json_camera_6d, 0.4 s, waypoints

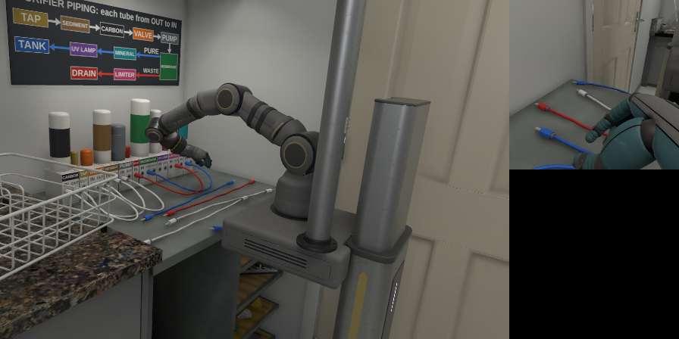R -176 -15 1402, 20 55 81, 92 19 -36, 7, tips 13 25 104, 13 54 105, 6 36 62. Base. Camera 447, 9 -96 -26
{"arm": {"position": [-0.176, -0.015, 1.402], "rotation": [0.347, -0.813, 0.467, 0.916, 0.186, -0.356], "gripper": 0.007, "thumb": [0.013, 0.025, 0.104], "index": [0.013, 0.054, 0.105], "middle": [0.006, 0.036, 0.062]}, "base": [0.000, 0.000, 0.000]}

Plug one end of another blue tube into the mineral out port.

{"arm": {"position": [-0.165, -0.009, 1.412], "rotation": [0.387, -0.811, 0.438, 0.888, 0.199, -0.415], "gripper": 0.007, "thumb": [0.012, 0.025, 0.104], "index": [0.012, 0.055, 0.105], "middle": [0.006, 0.036, 0.062]}, "base": [0.000, 0.000, 0.000]}
